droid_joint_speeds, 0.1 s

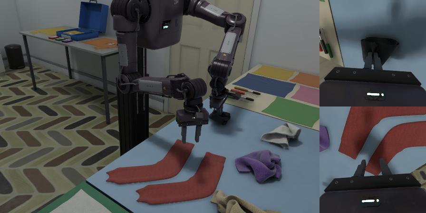R joints 1 4 5 104 13 -105 24, 450 -288 873, 0 0 -100, -66 -75 0, 41. L joints 77 0 -118 76 -84 -8 170, 400 84 824, -5 41 -91, -1 -91 -41, 5. Torso joints 805. Base. Camera 855 -1029 1425, -54 72 -45, 79 61 2

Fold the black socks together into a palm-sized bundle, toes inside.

[0.00, 0.00, 0.00, 0.00, 0.00, -0.01, 0.00, 0.63, -0.01, -0.01, 0.00, -0.02, 0.01, 0.00, -0.01, 0.96, -0.003, 0.000, 0.000, 0.00]
